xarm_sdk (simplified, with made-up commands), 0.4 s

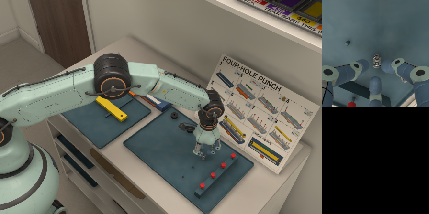R 537 -381 59, 0 0 -100, 100 2 0, 21, tips 0 -19 147, 16 9 146, -16 9 147. Base. Camera -131 -816 1125, 49 48 -73, 70 -71 0
arm.set_servo_cartesian([536.5, -381.5, 59.2, -179.9, 0.0, 90.9])
arm.set_gripper_position(124)
arm.move_thumb(0.0, -18.9, 147.0)
arm.move_index(15.6, 9.0, 146.5)
arm.move_middle(-15.8, 9.2, 146.9)
base.move(0.0, 0.0, 0.0)

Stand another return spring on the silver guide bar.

arm.set_servo_cartesian([538.6, -381.0, 46.2, -179.9, 0.2, 90.9])
arm.move_thumb(0.0, -18.5, 146.5)
arm.move_index(15.4, 9.2, 146.4)
arm.move_middle(-15.7, 9.1, 147.0)
